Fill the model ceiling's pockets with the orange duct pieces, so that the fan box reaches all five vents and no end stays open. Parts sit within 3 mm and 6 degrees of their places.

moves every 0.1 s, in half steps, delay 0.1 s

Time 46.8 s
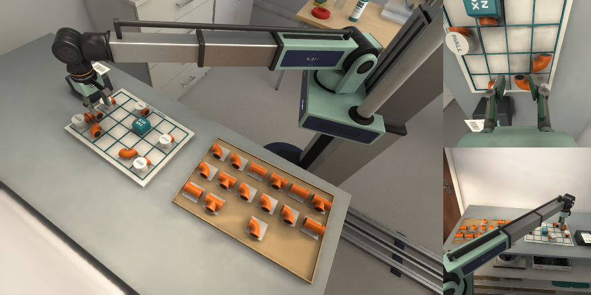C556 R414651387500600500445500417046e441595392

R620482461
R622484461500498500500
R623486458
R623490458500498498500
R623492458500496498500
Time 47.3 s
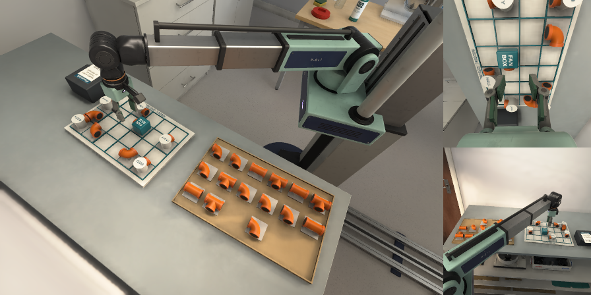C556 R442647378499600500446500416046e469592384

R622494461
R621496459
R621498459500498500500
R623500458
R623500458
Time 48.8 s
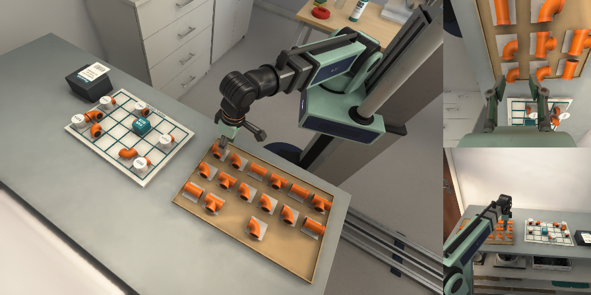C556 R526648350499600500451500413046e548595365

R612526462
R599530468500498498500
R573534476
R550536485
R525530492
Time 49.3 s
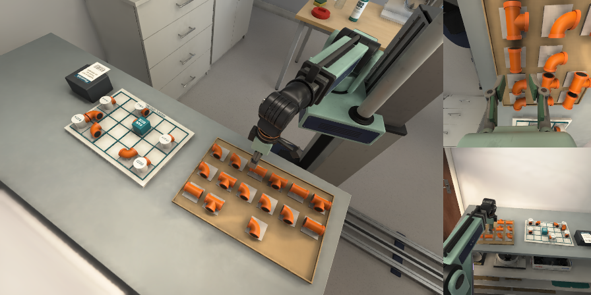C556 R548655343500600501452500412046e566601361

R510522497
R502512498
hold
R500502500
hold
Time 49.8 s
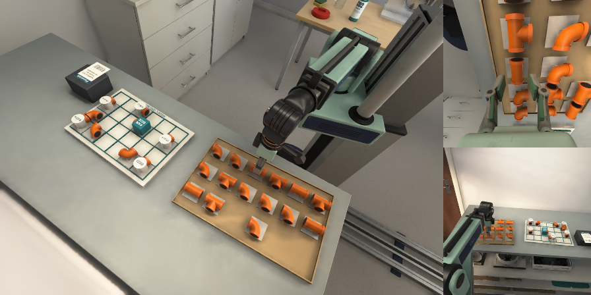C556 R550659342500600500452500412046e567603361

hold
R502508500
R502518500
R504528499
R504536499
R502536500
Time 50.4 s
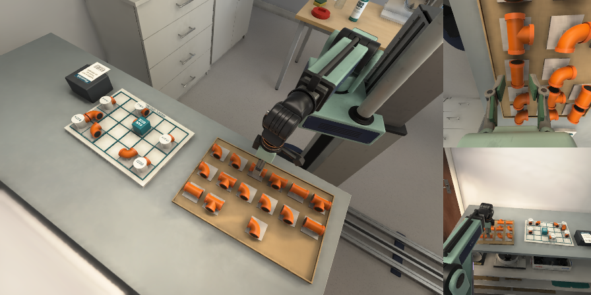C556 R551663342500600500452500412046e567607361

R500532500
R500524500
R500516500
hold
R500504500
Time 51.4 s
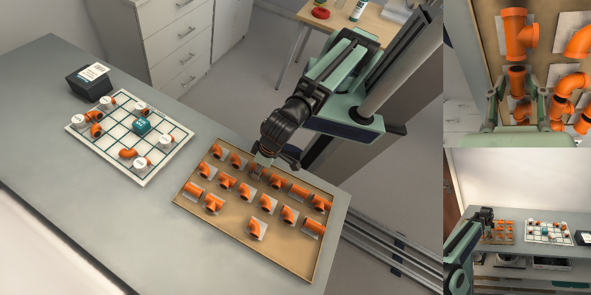C556 R551669342500600500451500413026e567611361

hold
hold
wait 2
R500488500
R500472500
R500450500
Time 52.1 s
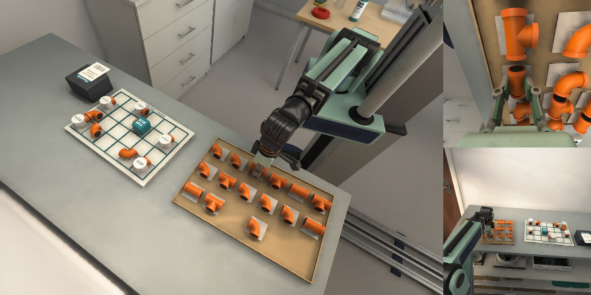C556 R551667342500600500451500413026e567609361

R498436500
R483430508
R464434519
R436440533
R415448544500502500500
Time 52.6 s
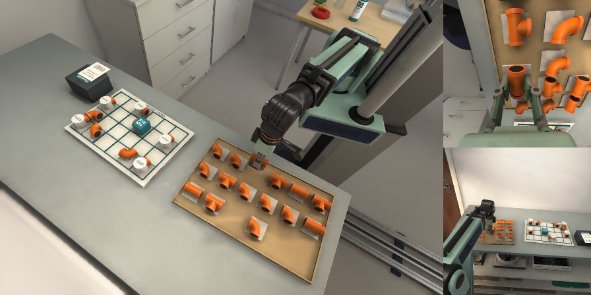C556 R547654344500600500451500413026e565600362

R397458555
R389468558500504502500
R385476560
R385480560502504502500
R384484563
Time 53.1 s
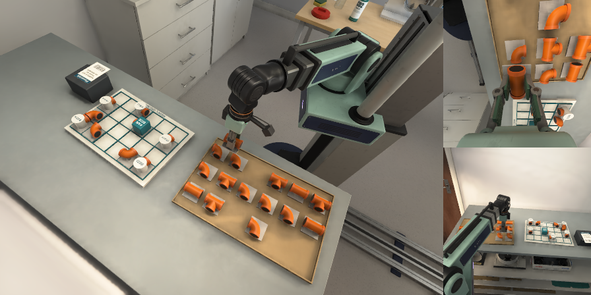C556 R523645357500600499450500414026e545592370

R384488563
R384492563500504502500
R383496561
R383498561500504500500
R383502561
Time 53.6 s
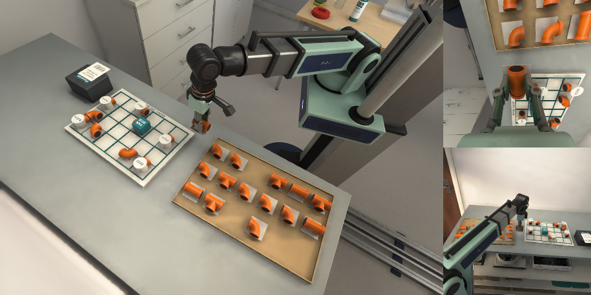C556 R494643372500600499447500415026e516590382

R384504563502504500500
R384508563
R385512560500504502500
R385516560
R393522557500502502500
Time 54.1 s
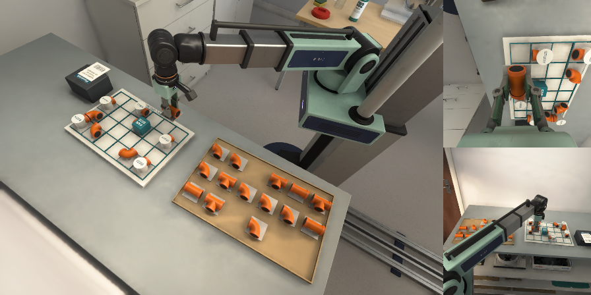C556 R470645385501600500445500416026e496590391

R404526552
R429534538500502502500
R451536525
R476532514
R489522506
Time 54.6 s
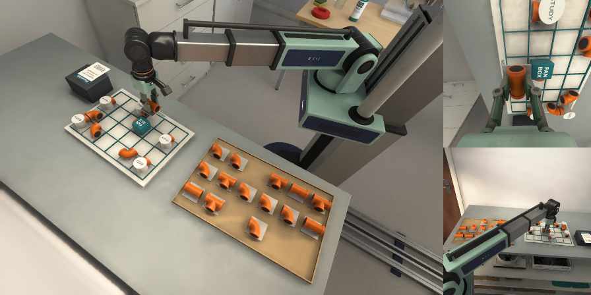C556 R452652394500600499444499417026e477596399

R498512500
hold
hold
hold
R500510500
R502520500500502500500
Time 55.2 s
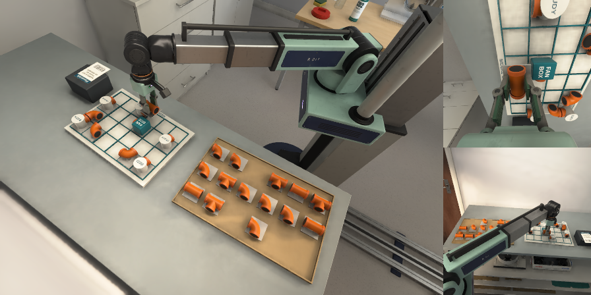C556 R452654394499600500444499417026e476599400

R502534500
R500542500
R500544500
R500542500
R500532500
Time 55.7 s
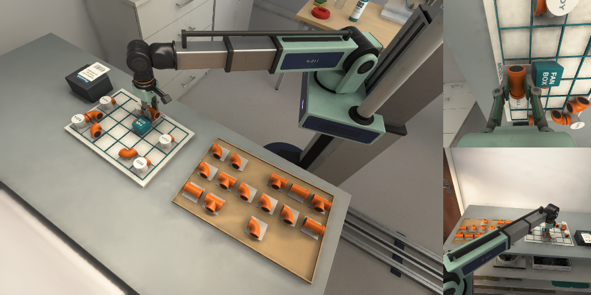C556 R452662394500600500443500418026e477606400

R500524500
R500516500
R500510500
R500506500
hold
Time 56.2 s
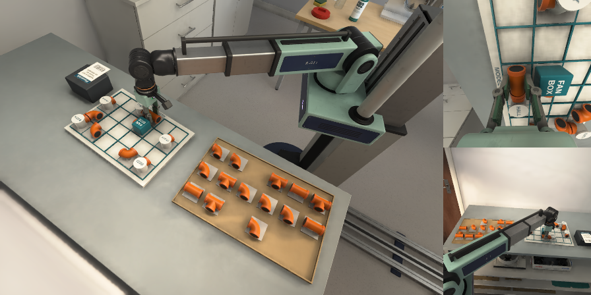C556 R452667394500600500443499418026e477609400

hold
R500500500500500500510
R500500500500500500509
hold
hold
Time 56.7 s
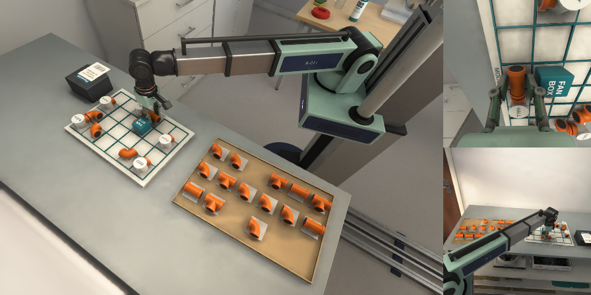C556 R452667394500600500443500418036e477610400

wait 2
R500488500
R500474500
R500452500
R502440500
R513438494
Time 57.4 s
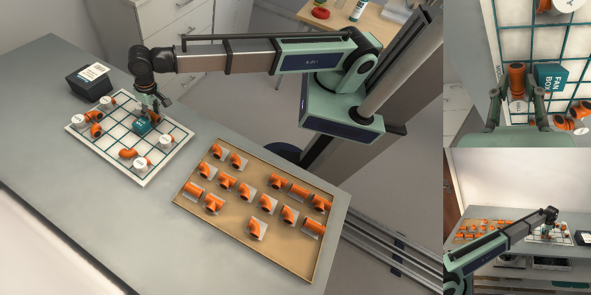C556 R452661394500600500443499418035e477603400

R528446486500500500511
R554456470500498500500
R577462459
R598470448
R609474442500498500500
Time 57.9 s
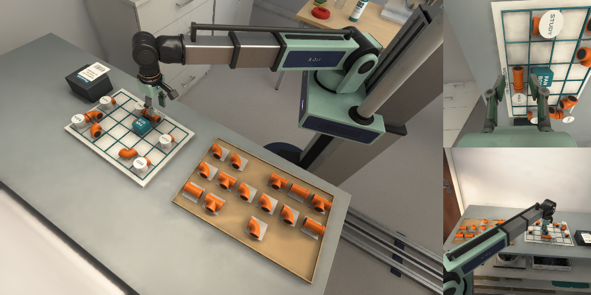C556 R463650389499600500444499417046e489595394

R615482440500496498500
R618486437500496498500
R616490437500496498500
R616492437
R616496437500498500500
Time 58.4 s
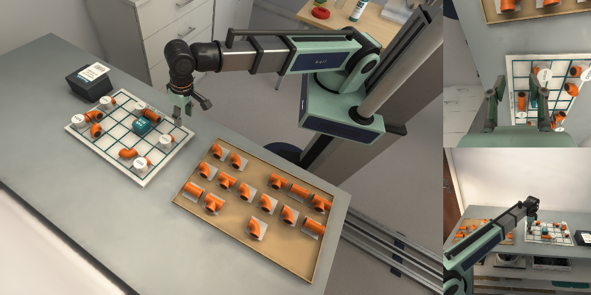C556 R489646375500600500446500416046e514592383

R618498437500498500500
R618500437500496498500
R617502439500496498500
R616504437
R616506437498498500500
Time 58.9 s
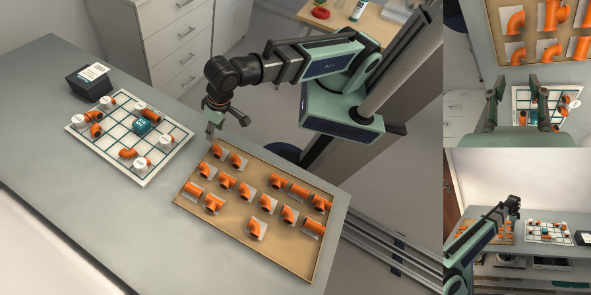C556 R516646361500600501448500414046e539593373

R616508437498496500500
R617512439
R617516439500496498500
R615522440
R607528443
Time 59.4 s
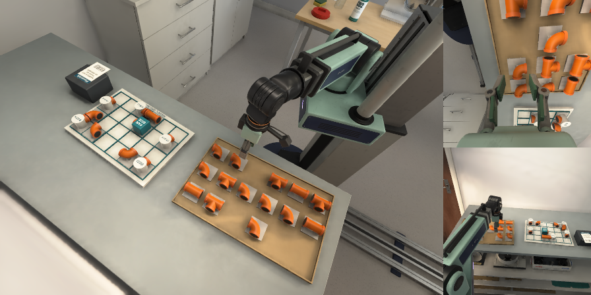C556 R542649347499600500450500413046e563595363

R596534448500498498500
R571538460
R547540473498498498500
R524534486
R509524495
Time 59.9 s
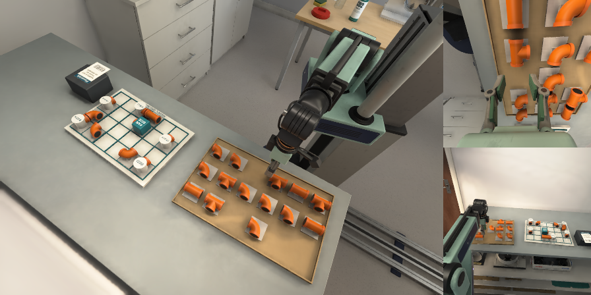C556 R559656338500600501451500413046e574601357

hold
R500506500
hold
R500500500
hold
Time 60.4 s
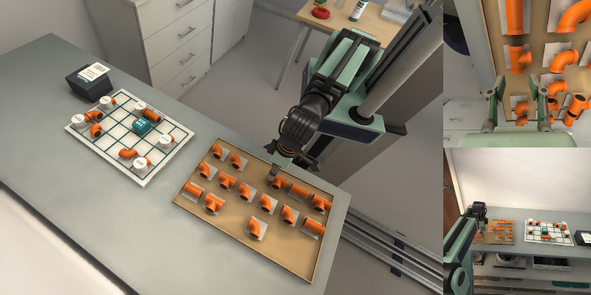C556 R560659337500600500452500412046e575603357

R500500500
R500508500
R500518500
R500528500
R500536500
R500536500
R500532500
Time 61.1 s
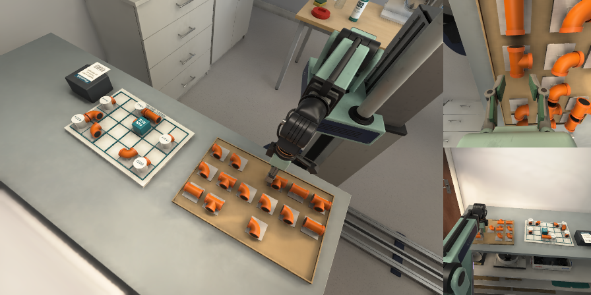C556 R561663337500600500452500412046e575607357

R500524500
R500516500
hold
R500504500
hold
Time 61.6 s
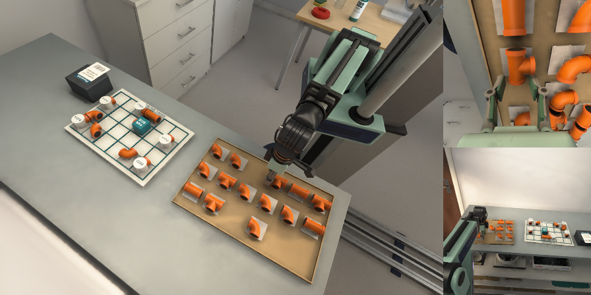C556 R560669337500600500452500412046e575611357

R500502500500500500472
hold
hold
hold
hold
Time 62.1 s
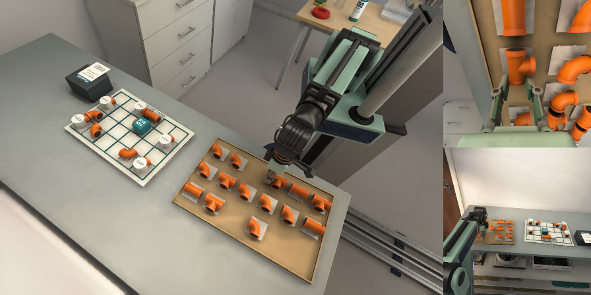C556 R560669337500600500452500412030e575611357

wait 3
R500488500
R500474500
R500452500
R498438502
R485432506500506500500
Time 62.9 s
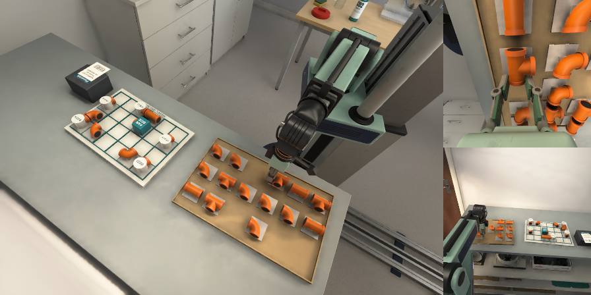C556 R560663337500600500452500412030e575608357

R465436513500512500500
R437444523500520500500
R412452535502528500500
R395460541502534500500
R387468544500538500500
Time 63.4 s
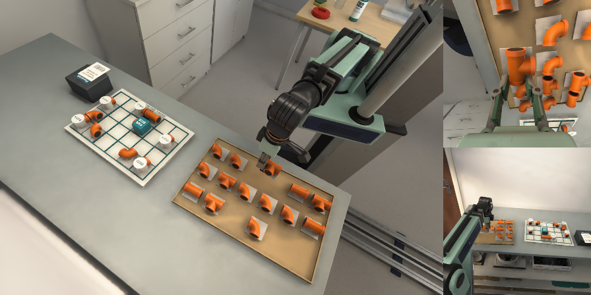C556 R546649343500600500438500422030e562595361

R383474545500538502500
R381478547500540502500
R379482547502540502500
R379484547502540500500
R379488547502540500500
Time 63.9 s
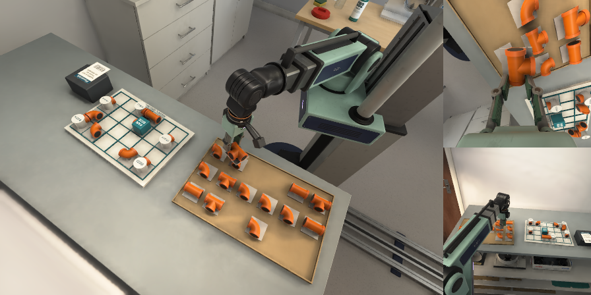C556 R519644353500600500417500445030e539591367

R379490547500540502500
R379492547500540502500
R379492545500538502500
R379494545500538500500
R379496547500540500500
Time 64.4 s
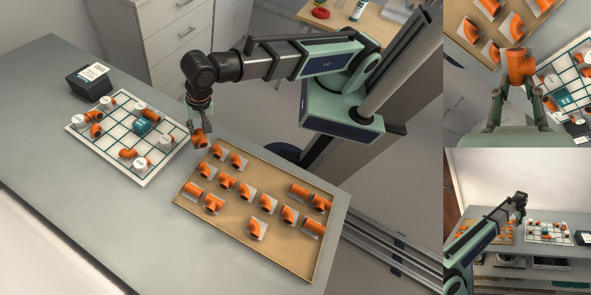C556 R494642362500600500405500470030e518589373

R379498547500540502500
R379500547502540502500
R379502547502540502500
R379504547500540500500
R379506547500540500500
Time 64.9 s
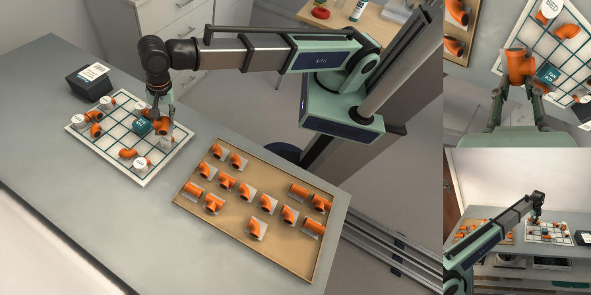C556 R466642373500600500400500501030e492588381

R379506547500538500500
R379508545500538502500
R379510545500538502500
R379514547500540502500
R381518547500540500500
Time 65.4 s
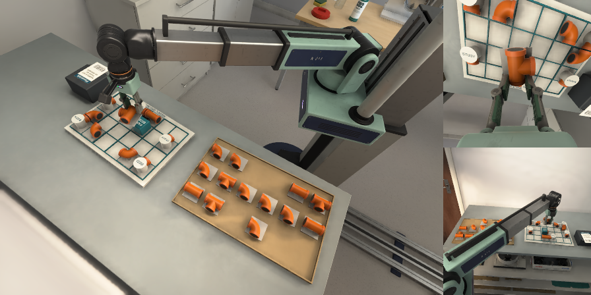C556 R439644384500600500405500531030e465589389

R391524544500536500500
R402528538500532500500
R427532528500524502500
R450534519500516502500
R475530510
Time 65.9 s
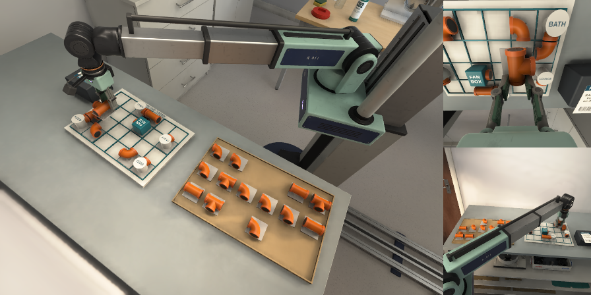C556 R416651392500600500416500555030e440595397

R490522503500504500500
R498512500
hold
hold
hold
R500508500
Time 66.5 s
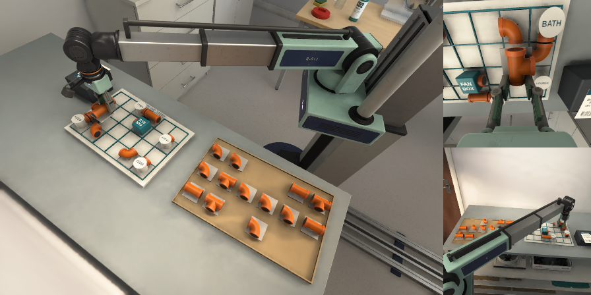C556 R415654393500600500418500557030e439598398

R500520500
R500534500
R500542500
R500544500
R500542500
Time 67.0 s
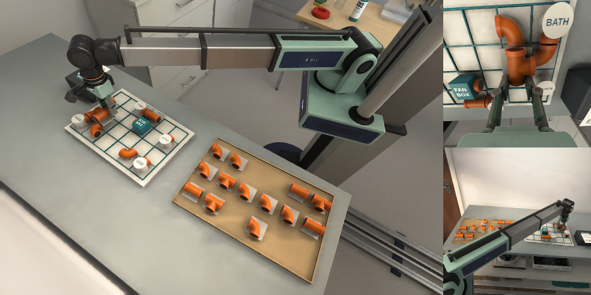C556 R415661393500600500417500556030e439605398

R500532500
R500524500
R500516500
R500512500
hold
